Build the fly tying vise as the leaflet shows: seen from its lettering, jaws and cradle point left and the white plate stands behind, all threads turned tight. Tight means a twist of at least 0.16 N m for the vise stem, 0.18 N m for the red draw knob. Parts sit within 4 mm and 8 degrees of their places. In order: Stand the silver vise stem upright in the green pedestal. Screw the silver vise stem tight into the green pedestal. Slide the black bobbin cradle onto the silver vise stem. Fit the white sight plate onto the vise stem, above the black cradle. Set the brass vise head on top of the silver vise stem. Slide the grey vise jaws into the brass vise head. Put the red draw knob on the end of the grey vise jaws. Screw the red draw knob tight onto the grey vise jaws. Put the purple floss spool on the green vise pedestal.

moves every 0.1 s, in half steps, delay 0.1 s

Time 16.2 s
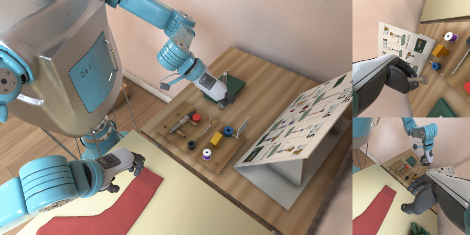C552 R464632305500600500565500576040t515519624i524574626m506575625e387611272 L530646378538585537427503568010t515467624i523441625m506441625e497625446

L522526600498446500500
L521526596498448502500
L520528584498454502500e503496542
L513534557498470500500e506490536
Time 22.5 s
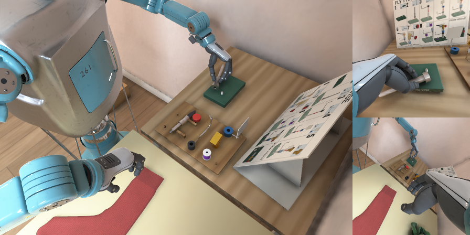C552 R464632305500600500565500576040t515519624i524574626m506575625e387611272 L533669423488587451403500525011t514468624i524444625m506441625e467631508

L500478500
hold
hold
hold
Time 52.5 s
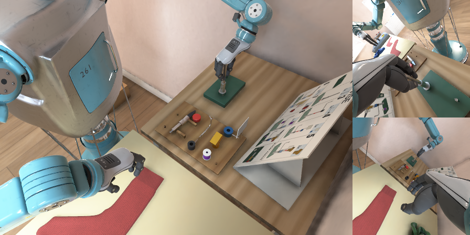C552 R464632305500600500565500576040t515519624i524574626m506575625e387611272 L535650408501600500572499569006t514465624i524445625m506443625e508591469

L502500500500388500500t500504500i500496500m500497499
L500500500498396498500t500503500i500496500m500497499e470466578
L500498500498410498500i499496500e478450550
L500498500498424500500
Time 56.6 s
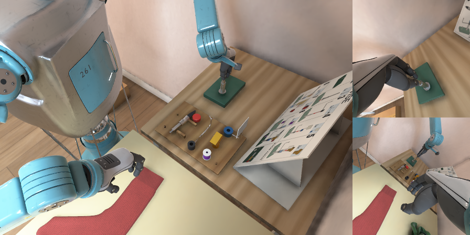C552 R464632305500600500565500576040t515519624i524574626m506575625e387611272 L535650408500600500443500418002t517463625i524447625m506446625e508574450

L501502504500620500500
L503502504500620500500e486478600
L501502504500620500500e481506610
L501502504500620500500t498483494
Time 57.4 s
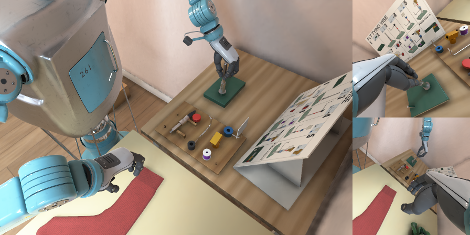C552 R464632305500600500565500576040t515519624i524574626m506575625e387611272 L535650408499600501418499557002t517462625i524446626m506446625e501570486

L502502502498556498500e493476497
L502502502500550498500e498490498
L504502501500548498500t496485494e502526510
L504502499500552500500e504566524
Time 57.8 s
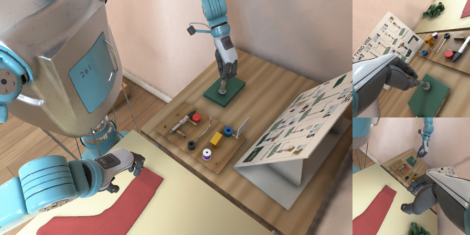C552 R464632305500600500565500576040t515519624i524574626m506575625e387611272 L535650408500600501455500589002t517462625i524446626m506445625e500567487

L504502499500562500500e504588524
L502500500500568500500e506588509
L502500502498572500500e510576488
L502502502500586500500
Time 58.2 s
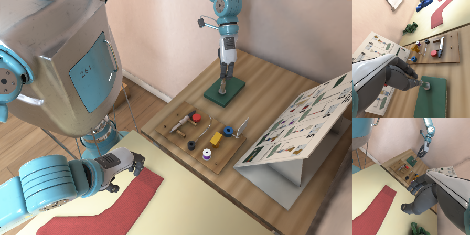C552 R464632305500600500565500576040t515519624i524574626m506575625e387611272 L535650408500600501498499600002t516462625i524446626m506445625e501582491

L502502500500604500500
L502502500500616500500t495485495
L502502500498620500500e528514382
L502502500500620500500
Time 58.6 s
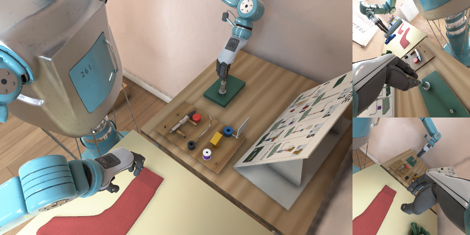C552 R464632305500600500565500576040t515519624i524574626m506575625e387611272 L535650408500600500566500575002t516462625i524446626m506445625e506591478

L500502498500614500500e512494371
L500500498502576500500
L500500498502532500500
L498500500500508500500
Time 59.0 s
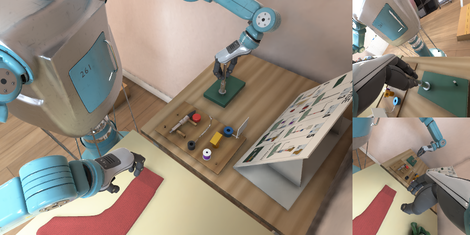C552 R464632305500600500565500576040t515519624i524574626m506575625e387611272 L536650408500600500598500520002t514462625i524447626m506444625e509591455

hold
hold
L500500498502482500500t499492497i499503499m500504498
L500500498500460500500t500499500i500501500m500501500
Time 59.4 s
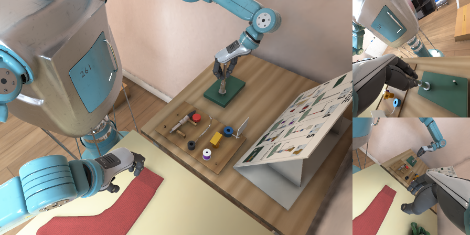C552 R464632305500600500565500576040t515519624i524574626m506575625e387611272 L535650408500600500598500519002t514462625i524447625m506444625e509591454

L500502498500428500500t500501500i500499500m500499500
L500502500500400500500t500501500i500498500m500499500e491494607
L502502500500386500500t501502500i500497500m500498500
L502500500498384500500t501502500i500497500m500497500
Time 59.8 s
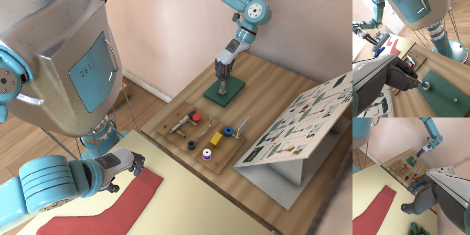C552 R464632305500600500565500576040t515519624i524574626m506575625e387611272 L535651408501600501572499570006t513464625i524445626m506442626e508591469

L502498500498390500500t501506499i501490500m500493499e469478598
L500498500498398500500t501505499i500490499m500495499
L500500498498410500500t501503500m500497500e477454548
L500498498498424500500i499498500
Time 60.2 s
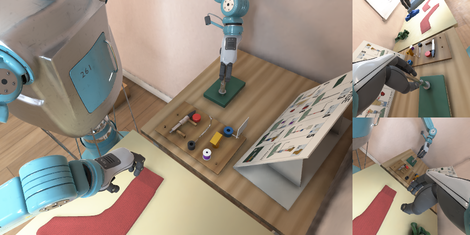C552 R464632305500600500565500576040t515519624i524574626m506575625e387611272 L536651408500600501511499599016t514469624i524438626m506437625e502586489

L500498500500432500500i500502500
L498502500500436500500
L498500498498436500500i500502500e495500509
L500500498498432500500e498526511
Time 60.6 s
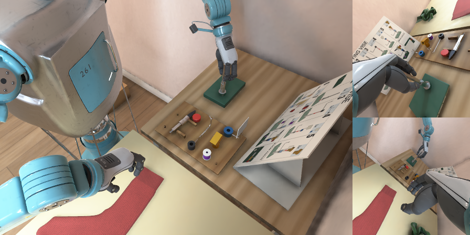C552 R464632305500600500565500576040t515519624i524574626m506575625e387611272 L535651408500600501456499590018t515470625i524437625m506436626e500577492

L504500501500430500500
L504498499500422500500
L502498498500408500500
L502500498500394498500e529508439
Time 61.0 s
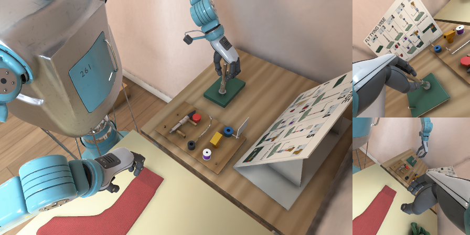C552 R464632305500600500565500576040t515519624i524574626m506575625e387611272 L535651408499600501416499554018t515470625i524437625m506436626e500581492

L502500500500386498500
L502500500500384500500e531508402
L500500500500382500500
L500500500502382500500e518516398
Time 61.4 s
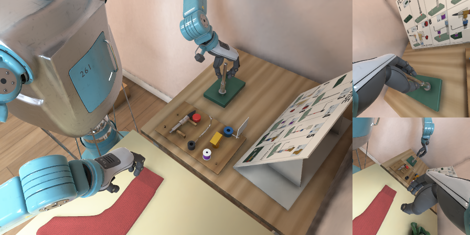C552 R464632305500600500565500576040t515519624i524574626m506575625e387611272 L536650408500600499401499486018t515470625i524437625m506436626e506583476

L498502500502382502500e510494397
L498502498502382502500e502470398
L498500498502382502500e494458402
L500498500500400500500e492470426
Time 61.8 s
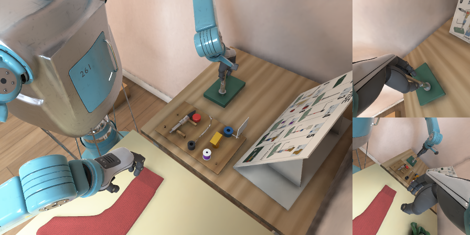C552 R464632305500600500565500576040t515519624i524574626m506575625e387611272 L535651408500600500445499416018t515470625i524437625m506436626e509582455

L502496500500444498500
L500500500
hold
hold
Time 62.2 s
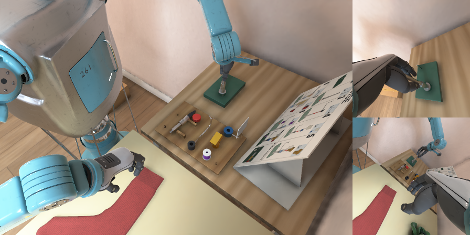C552 R464632305500600500565500576040t515519624i524574626m506575625e387611272 L535650408500600500489500401018t515470625i524437625m506436626e508579446

Lt500496499i500501500m501502499
Lt500493499i500505500m501506499
Lm500505500
Lt501500500i500505500m500505500
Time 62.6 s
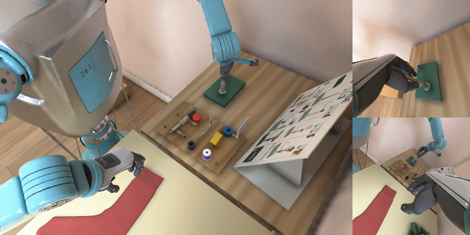C552 R464632305500600500565500576040t515519624i524574626m506575625e387611272 L535650408500600500488500401012t515466624i524440625m507440625e508579445

Lt500501500i500505500m500505500
Li500505500m500505500
Li500505500m500505500
Lt500498500i500502500m500501500
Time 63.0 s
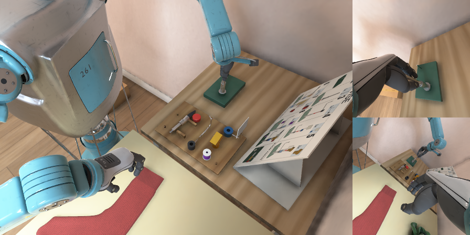C552 R464632305500600500565500576040t515519624i524574626m506575625e387611272 L535650408500600500488500401007t515467625i524445626m507445626e508579445

Lt501493498i499502499m500501499
Lt501490497m499502498
Lt501490497i499503498m499504498
L500500500500508500500t501490497i499504498m499505497
L500500502500522500500
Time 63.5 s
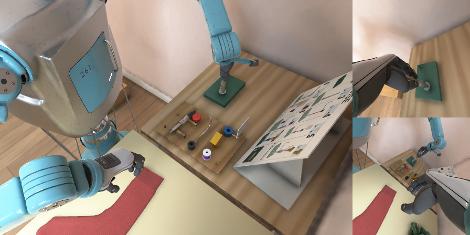C552 R464632305500600500565500576040t515519624i524574626m506575625e387611272 L535651408500600500487500401004t515465624i524446625m506445625e508579445

L500498502500556500500m500505498e500476528
L500498502500592500500
L500500502500612500500t500489496i499505498e498462565
L500500502500618500500t498487496m500504498
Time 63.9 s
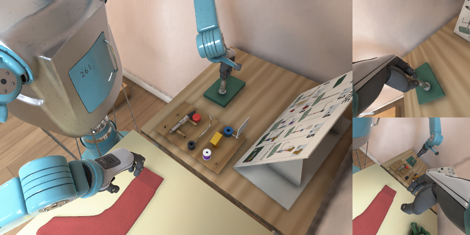C552 R464632305500600500565500576040t515519624i524574626m506575625e387611272 L535651408500600500442500418003t517465624i524447625m506447625e508575451

L500500502500618500500t498486495i499506498m500504498e492474586
L500500502500618500500
L500500502500620500500
L500500502500620500500t497487496e475514609
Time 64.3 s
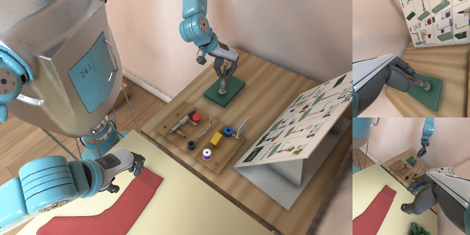C552 R464632305500600500565500576040t515519624i524574626m506575625e387611272 L535651408500600500400500490002t518464624i524447625m506447625e506570468

L500500502500612500500
L500500502500604502500e476498563
L500500502498590502500
Re500498500 L502500502498570500500t496488496m500507497e489474510
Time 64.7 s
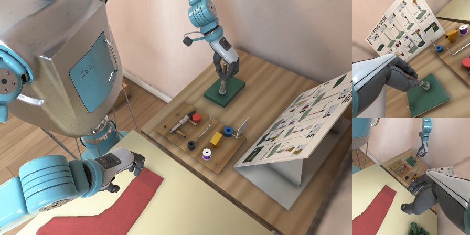C552 R464631305500600500565500576040t515519624i524574626m506575625e387611272 L535651408500600501423499564002t517463624i524446625m506446625e501571486

L502500502498556500500
L502500502500548500500e499494496
L502500500500546500500e502530512
L502500500500552500500t496490496i498506498m499506497e503562522
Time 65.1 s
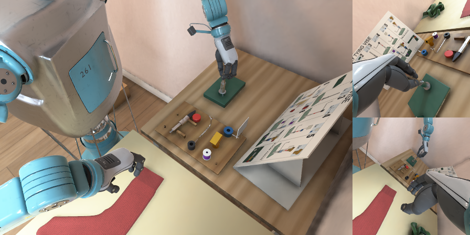C552 R464632305500600500565500576040t515519624i524574626m506575625e387611272 L535651408500600501455499589002t517463624i524446625m507446625e500567487

L502500502500562500500t495492497i498504498m499504497e503582522
L500500502498568500500m499505497e506588509
L502500502498572500500t496490496i498505498e510576488
L502500502500586500500t497489496i499506498m500507497
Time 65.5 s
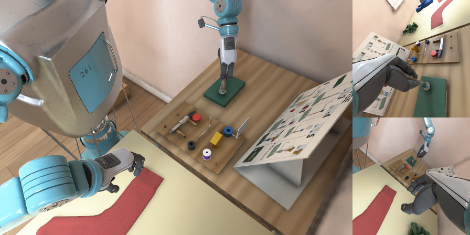C552 R464632305500600500565500576040t515519624i524574626m506575625e387611272 L535651408500600500492500600003t516463624i524446625m506446625e501582491

L502500502502604498500t497488496i499507498
L502500500500614498500
L502500500500618500500t496489496i498507497e528512382
L500500500500620500500
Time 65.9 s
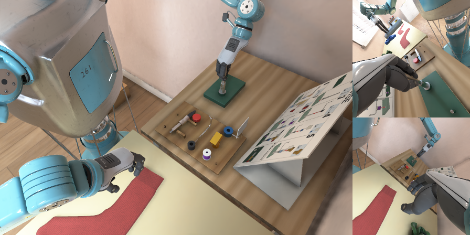C552 R464632305500600500565500576040t515519624i524574626m506575625e387611272 L535651408500600500558500581002t516463624i524446625m506445625e506592478

L500500500502614498500e510492373
L500500500502576498500
L500498500502532498500
hold
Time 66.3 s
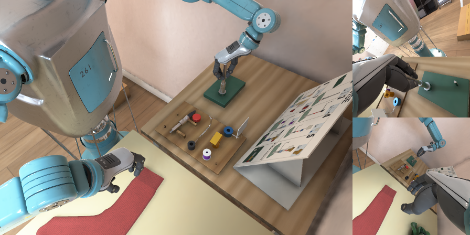C552 R464632305500600500565500576040t515519624i524574626m506575625e387611272 L535651408499600499598501519002t515464624i524447625m506446625e509591455

Lt497492497i499502499m500505497
hold
L502500500502492500500t498495499i500501500m500503499
L502500500502476500500t500499500i500501500m500501500
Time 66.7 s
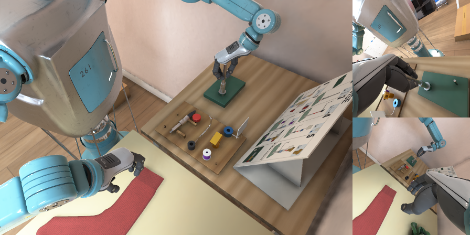C552 R464632305500600500565500576040t515519624i524574626m506575625e387611272 L535651408500600499598500518003t515464624i524447625m506445625e509591454

L500500500500448500500t500501500i500500499m500499500
L500500502500416500500t500502500i500499500e495496596
L502500502500392500500t500502500i500498500m500498500
L502500500500384500500t500503500i500497500m500498500e475486621
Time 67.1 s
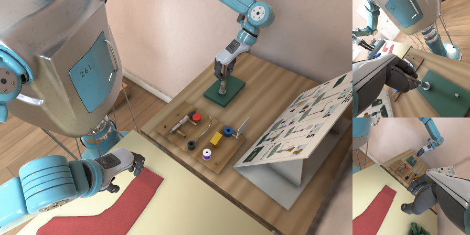C552 R464632305500600500565500576040t515519624i524574626m506575625e387611272 L535651408500600500586500551006t514465624i524446625m507443626e508591464

L500500500500386500500t500504500i500493500m500494499
L500500500498392500500t501502500i500492500
L500500500498402498500t501501500i500492500m500496500e472462567
L500498500498416498500i499497500
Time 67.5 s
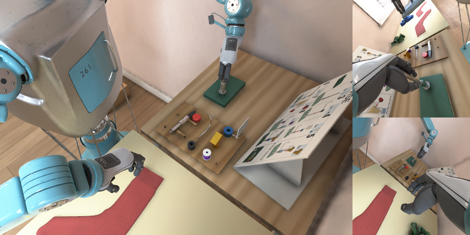C552 R464632305500600500565500576040t515519624i524574626m506575625e387611272 L536651408500600501513499599016t515469624i524438625m507437625e503588487

L500498500498428500500e487448520
L500500500498434502500i500501500
L498500498500436502500e496478503
L498500498500434502500e497516509
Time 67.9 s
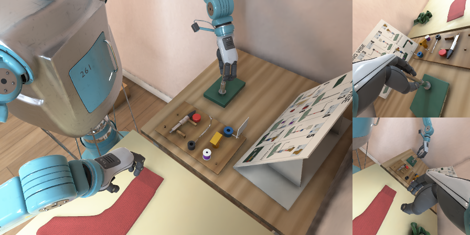C552 R464632305500600500565500576040t515519624i524574626m506575625e387611272 L535651408500600501462499592018t515469624i524436625m507437625e500578492

L500500500500432500500
L502500502500428498500
L502500500500416498500
L504498497500402498500
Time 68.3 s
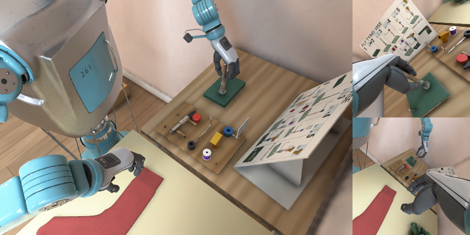C552 R464632305500600500565500576040t515519624i524574626m506575625e387611272 L535651408499600501422499562018t515469624i524437625m507437625e500581492

L504498497500392498500e531510428
L502500500500384500500
L500500500500382500500e528510398
L500502500500382500500
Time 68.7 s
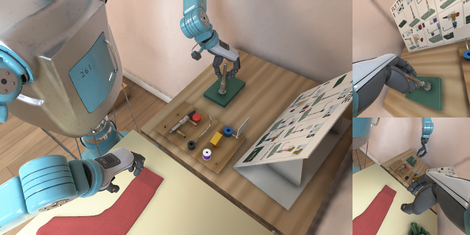C552 R464632305500600500565500576040t515519624i524574626m506575625e387611272 L535651408499600500401499488018t515469624i524437625m507437625e506583479

L500500500502382500500e514510398
L498502498502382502500e508482395
L498500498502382502500e500458397
L500498500502384500500e493462406
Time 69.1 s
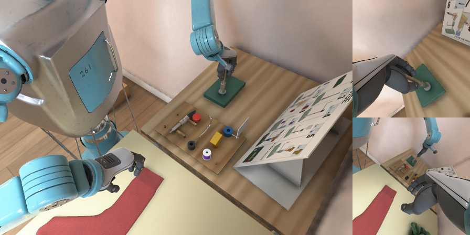C552 R464632305500600500565500576040t515519624i524574626m506575625e387611272 L535651408499600500443499418018t515469624i524437625m507437625e509584458

L500498500500416500500e493478440
L500498498500462500500
L500500500
hold
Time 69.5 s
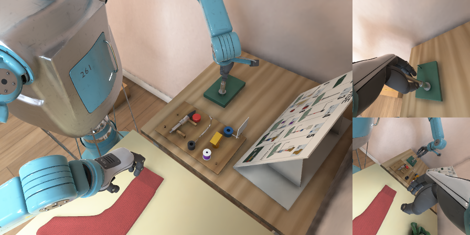C552 R464632305500600500565500576040t515519624i524574626m506575625e387611272 L535651408500600500489500401018t515469624i524437625m507437625e508579445

hold
Lt500497500i500502501m500504500
Lt500495500i500504501m500505500
Lm500506500
Lt500501500i500507500m500506500
Lt500501500i500507500m500506500
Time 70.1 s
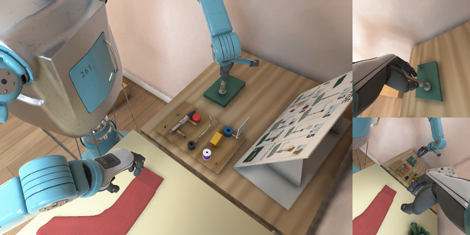C552 R464632305500600500565500576040t515519624i524574626m506575625e387611272 L535651408500600500488500401011t515466625i524440626m507441626e508579445

Li500507500m500506500
Lt500498499i499503499m500501499
Lt501493498i499502498m499502498
Lt501491498i499502498m499502498
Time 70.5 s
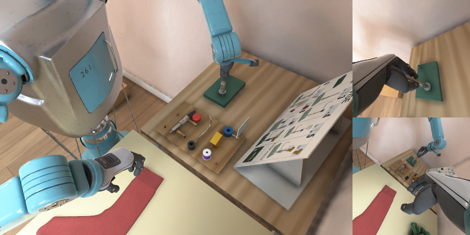C552 R464632305500600500565500576040t515519624i524574626m506575625e387611272 L535651408499600500488500401007t515468625i524446626m507446626e508579445

Lt501491498m499504498
L500500500500504500500t501491498i499504499m500504498
L500500500500514500500
L500500502500534498500t500491497i499505498m500505498
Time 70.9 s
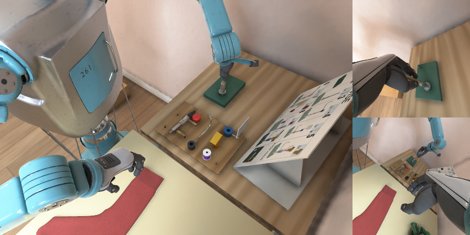C552 R464632305500600500565500576040t515519624i524574626m506575625e387611272 L535651408499600500488500401004t515465624i524446625m506446625e508579445

L502500502500570498500
L502500502500602500500e501468555
L502500502500616500500t499489496
L500500502500618500500t499487496i499505499m500504498e493464584
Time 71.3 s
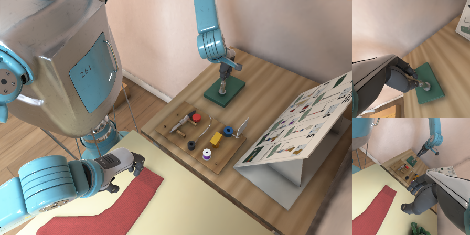C552 R464632305500600500565500576040t515519624i524574626m506575625e387611272 L535651408500600500453500412003t516465624i524447625m506447625e508575452

L500500502500618500500t499485495i498505498m500505497
L500500502500618502500i498506498
L500500500500620502500
L500500502500618500500
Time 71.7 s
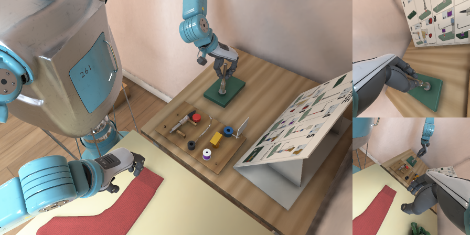C552 R464632305500600500565500576040t515519624i524574626m506575625e387611272 L535651408500600500401500488003t517464624i524447625m506447625e506570471

L500500502498610500500
L500500502498602500500t497487495
L500500502498584500500
L500500502500562500500
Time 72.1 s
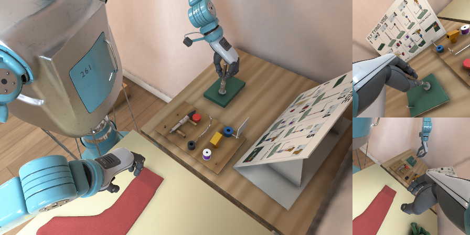C552 R464632305500600500565500576040t515519624i524574626m506575625e387611272 L535651408500600501423499563003t517463624i524446625m506446625e501570487

L502500502500550500500
L502500502500548500500e502504500
L502500500500548500500e501540518
L502500500500554502500e505572519
